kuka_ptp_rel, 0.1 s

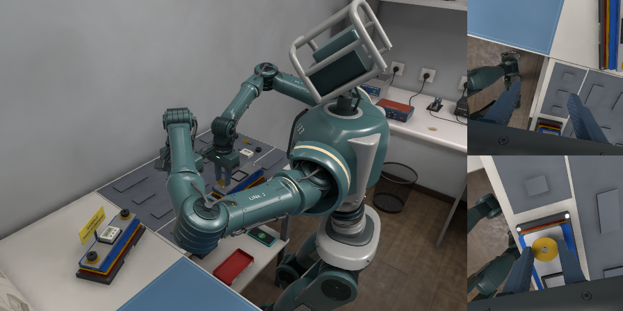R joints 99 14 -107 104 -84 74 14, 385 2 98, 0 0 -100, 96 -29 0, 33. L joints 114 67 -95 120 -73 100 -48, 366 278 250, 0 0 -100, 98 -22 0, 63. Torso joints 421. Base. Camera -73 918 849, 35 -77 -54, -91 -42 2

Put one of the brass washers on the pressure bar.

R: PTP_REL {A1 -0.30, A2 -0.20, A3 -0.22, A4 -0.25, A5 -0.27, A6 -0.20, A7 0.00}
R: GRIP(30.5)
L: PTP_REL {A1 -0.04, A2 0.07, A3 -0.02, A4 -0.06, A5 -0.04, A6 -0.02, A7 -0.13}
